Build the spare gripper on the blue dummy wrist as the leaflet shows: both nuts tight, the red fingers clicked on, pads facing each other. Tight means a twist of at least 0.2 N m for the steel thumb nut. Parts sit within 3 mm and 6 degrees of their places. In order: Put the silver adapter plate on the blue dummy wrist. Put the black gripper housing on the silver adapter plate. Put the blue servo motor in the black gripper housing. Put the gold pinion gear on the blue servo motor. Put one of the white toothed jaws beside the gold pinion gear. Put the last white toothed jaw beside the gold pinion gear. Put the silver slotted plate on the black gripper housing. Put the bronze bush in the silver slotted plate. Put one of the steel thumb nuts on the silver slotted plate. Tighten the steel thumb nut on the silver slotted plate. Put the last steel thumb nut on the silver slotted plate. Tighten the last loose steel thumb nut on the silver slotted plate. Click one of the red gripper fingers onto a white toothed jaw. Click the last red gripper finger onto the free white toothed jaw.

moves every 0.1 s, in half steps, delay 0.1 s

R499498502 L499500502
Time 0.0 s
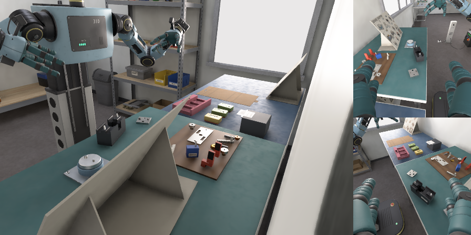C525 R406540434571547552557506418112t519434631i519566631m481566631r481434631e316554445 L488540538467536413408507537112t519566631i519434631m481434631r481566631e457568618

R499494502 L499494502
R499480502e500482500 L499480502e500482500
R499462502e500464500 L499462502e500464500
R497446503e500450500 L497446503e502448501
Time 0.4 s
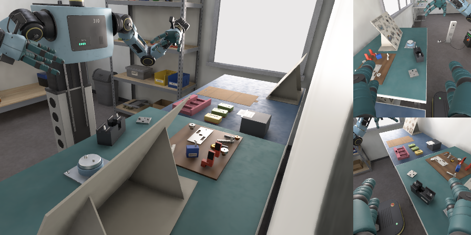C525 R406538434571547553557506418112t519434631i519566631m481566631r481434631e316553444 L489538538467536413408506537112t519566631i519434631m481434631r481566631e457567619

R497440503e500446497 L497440503e504444501
R497440503e501446496 L497440503e504446501
R499450502e500450500 L499450502e498450499
R499468502e498462506 L499468502e493462499
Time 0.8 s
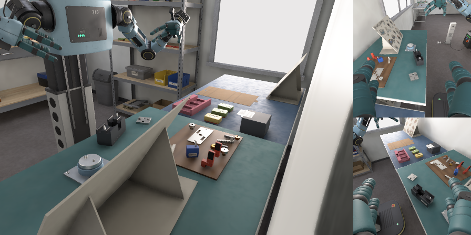C525 R406528434571547552557506418112t519434631i519566631m481566631r481434631e316544444 L488528538467536413408507537112t519566631i519434631m481434631r481566631e458558619

hold
hold
hold
hold
L499514492505498504500t500492500i500509500m500509500r500491500
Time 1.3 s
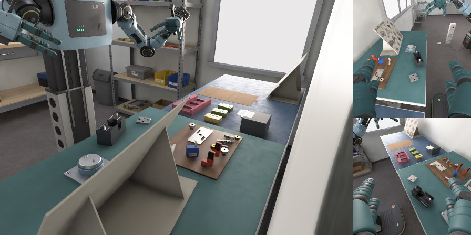C525 R406526434571547552557506418112t519434631i519566631m481566631r481434631e316540445 L488525538467536413408507538112t519566631i519434631m481434631r481566631e457553619

L500530484509496508500t500488500i500512500m500512500r500488500
L501552472515492513500t500488500i500512500m500512500r500488500
L500568460521488519500t500489500i500511500m500511500r500489500
L498588445530484524500t500489500i500511500m500511500r500489500
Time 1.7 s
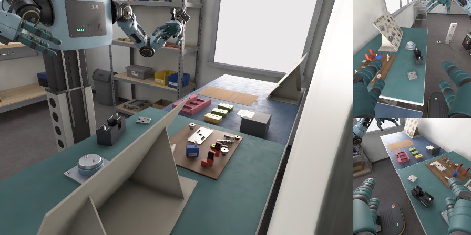C525 R406525434571547552557506418112t519434631i519566631m481566631r481434631e316540445 L489531534468540414406499535092t519554631i519445631m481445631r481555631e457553619

L493604432537478527500t500497501i500505501m500505501r500495501
L487614424544472531500t500488500i500520500m500520500r500480500
L479616418552466532500t500499500i500502500m500502500r500498500
L471614415559460533500t500488499i500518499m500518499r500482499e540498463
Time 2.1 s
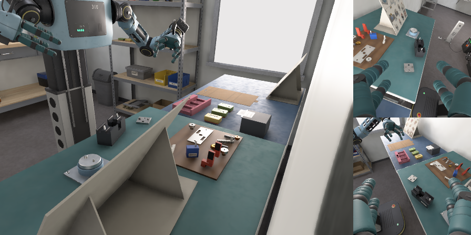C525 R406525434571547552557506418112t519434631i519566631m481566631r481434631e316539445 L487552521470556422405473517065t519542632i519461632m481461632r481539632e460552618

L462606416563454534500t500502499i500495499m500495499r500505499e543508442
L454594425566446531500e541516427
L449580434567442527500e537522413
L452566442565436523500e529524400
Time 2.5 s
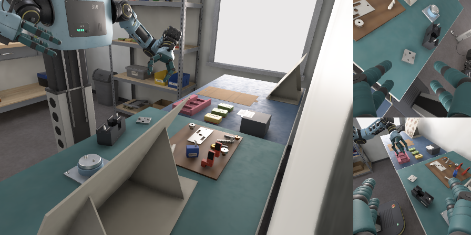C525 R406526434571547552557506418112t519434631i519566631m481566631r481434631e316539445 L481569508476575438412457482068t519543631i519459631m481459631r481541631e465553610

L458558447565434517500e521524388
L467554447562432512500
R499500502 L471552442559430509500e516508376
L473554439555426504500e525490378
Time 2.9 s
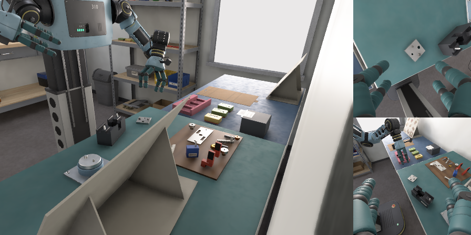C525 R406526434571547552557506418112t519434631i519566631m481566631r481434631e316539445 L474581498487594467437467430072t519544631i519456631m481456631r481544631e470558586

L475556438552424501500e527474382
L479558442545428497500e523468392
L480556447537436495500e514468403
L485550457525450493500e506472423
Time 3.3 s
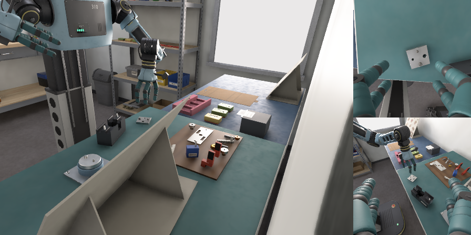C525 R406526433571547552557506418112t519434631i519566631m481566631r481434631e316539445 L471590489495599490469489405072t519544631i519456631m481456631r481544631e473555571

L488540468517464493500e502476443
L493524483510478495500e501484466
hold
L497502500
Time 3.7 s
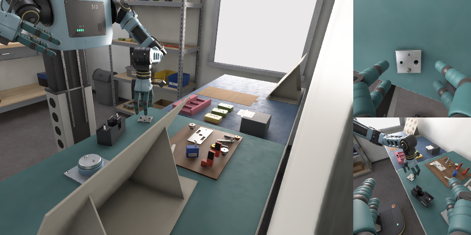C525 R406526433571547552557506418112t519434631i519566631m481566631r481434631e316540445 L469597483500600501490501400072t519544631i519456631m481456631r481544631e474550559

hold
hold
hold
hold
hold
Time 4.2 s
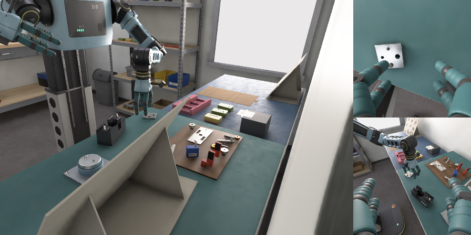C525 R406526433571547553557506418112t519434631i519566631m481566631r481434631e316540445 L469597483500600501490501400072t519544631i519456631m481456631r481544631e474550559

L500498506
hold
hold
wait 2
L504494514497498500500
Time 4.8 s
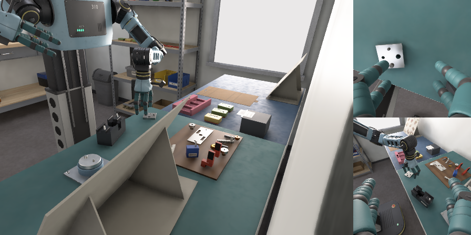C525 R406526433571547553557506418112t519434631i519566631m481566631r481434631e316540445 L469597484500600501490501400072t519544631i519456631m481456631r481544631e474550559

L509492529496494499500
L517492547496492499500
L522496557498490499500
L522504554502490501500
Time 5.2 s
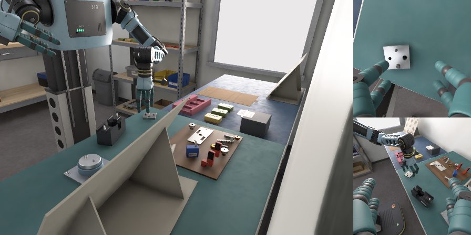C525 R406526433571547553557506418112t519434631i519566631m481566631r481434631e316540445 L471596488501600498493498400072t519544631i519456631m481456631r481544631e475551564

L515510543503492503500
L509508526
hold
hold
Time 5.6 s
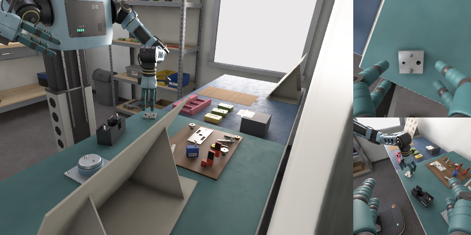C525 R406526433571547553557506418112t519434631i519566631m481566631r481434631e316540445 L474597495500600499498499400072t519544631i519456631m481456631r481544631e477551571

L500500503
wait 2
L500514503
L500530503
L500542503
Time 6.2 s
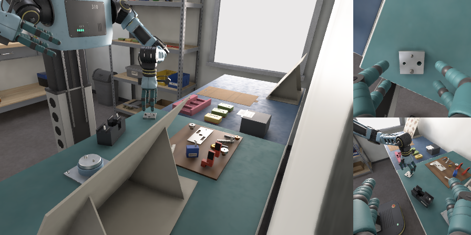C525 R406526433571547553557506418112t519434631i519566631m481566631r481434631e316540445 L474598495500600500498500400072t519544631i519456631m481456631r481544631e477551571

L499542504
L500540503
L500536503
L500532503
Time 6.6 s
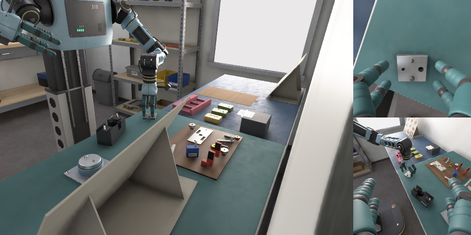C525 R406526433571547553557506418112t519434631i519566631m481566631r481434631e316540445 L474605495500600500498500400072t519544631i519456631m481456631r481544631e475553572

L499524504
L499514504
L500506503
hold
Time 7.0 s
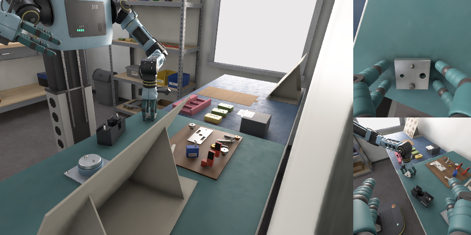C525 R406526433571547553557506418112t519434631i519566631m481566631r481434631e316540445 L474610495500600500498500400072t519544631i519456631m481456631r481544631e474554572

hold
hold
Lt500488500i500512500m500512500r500488500
hold
L499502502t500494500i500512500m500512500
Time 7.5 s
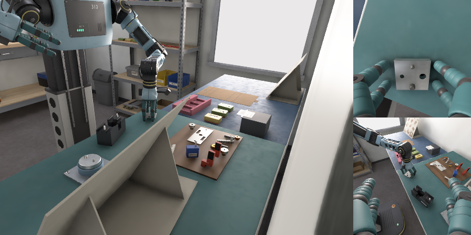C525 R406526433571547553557506418112t519434631i519566631m481566631r481434631e316539445 L474610495500600500498500400063t519538631i519459631m481459631r481540631e474554572

Li500505500m500505500r500495500
Lt500499500i500501500m500501500r500499500
Lt500489499i500514498m500514498r500486498
Lt500480496i500528493m500528493r500472493
Lt500476493i500537488m500537488r500464488
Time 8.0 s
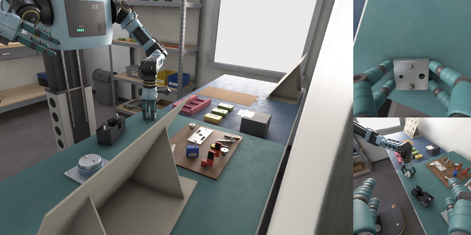C525 R406526433571547553557506418112t519434631i519566631m481566631r481434631e316539445 L474610495500600500498500400051t519532631i519465631m481466631r481533631e474554572

Lt500481495i500532491m500531491r500470491
Lt500485497i500526494m500526494r500476494
Lt500488497i500522495m500522495r500480495
Lt500490498i500519496m500519496r500483496
Lt500491498i500517497m500517497r500485497
Li500516497m500516497r500486497
L500500503t500492499i500515498m500515498
L500488503
L500470503498502499500i500516497m500515497
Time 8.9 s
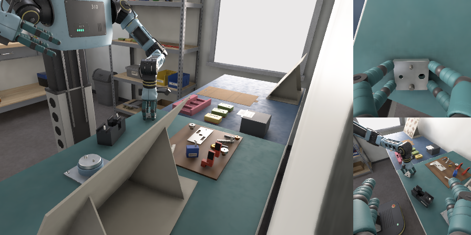C525 R406526433571547553557506418112t519434631i519566631m481566631r481434631e316540445 L474610495500600500498500400051t519532631i519465631m481466631r481533631e474554572

L497444500498512499500t500490498i500517497m500517497r500485497
L496430499500528500500
L492426493500550500500e519476485
L492432488500570500500
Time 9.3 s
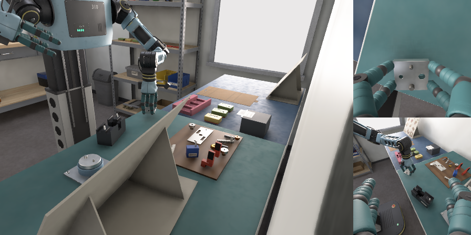C525 R406526433571547553557506418112t519434631i519566631m481566631r481434631e316540445 L474601495500600499488499401051t519532630i519465631m481466631r481533631e476551572

L491444486500582500500
L491458486500588500500
L491468486500588500500
L491476486500588500500
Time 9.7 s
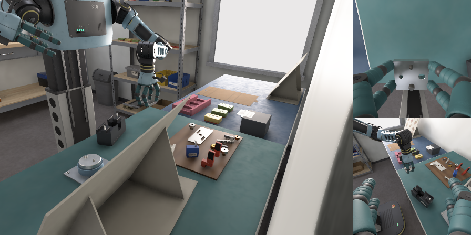C525 R406526433571547553557506418112t519434631i519566631m481566631r481434631e316539445 L472592492500600499443500418051t519532630i519465631m481466631r481533631e480546569

L491480486500588500500
L491484486500588500500e507482480
L491488486500588500500
L491492486500586500500
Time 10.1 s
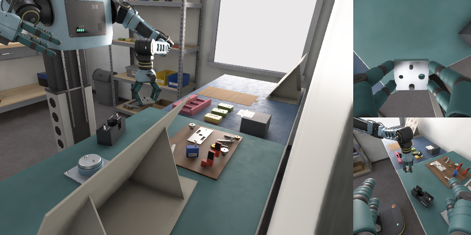C525 R406526433571547553557506418112t519434631i519566631m481566631r481434631e316540445 L471589489500600499409500459051t519532630i519465631m481466631r481533631e483542565

L491496486500586500500
L491500486502580501500
L494500492502556501500
hold
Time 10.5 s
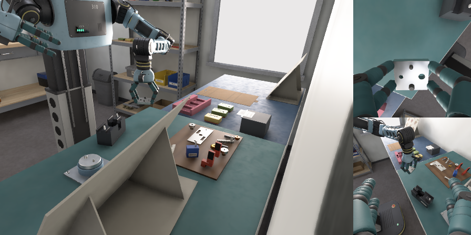C525 R406526433571547552557506418112t519434631i519566631m481566631r481434631e316540445 L469588486500600500400500507051t519532630i519465631m481466631r481533631e484538562

hold
L499498502497502500500
hold
hold
